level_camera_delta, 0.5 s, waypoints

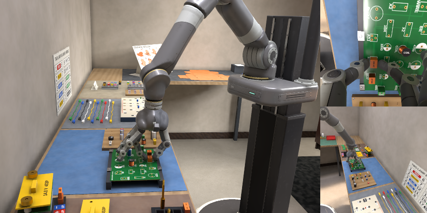R -20 474 984, -3 100 0, -99 -3 -11, 17, tips 0 -21 176, 30 106 171, 0 19 179, -30 110 169. Base. Camera 518, 1 29 96, 100 -3 0

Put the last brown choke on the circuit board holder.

R500494500500500500504t500498500i500517488m500502500r500509494 B500500500
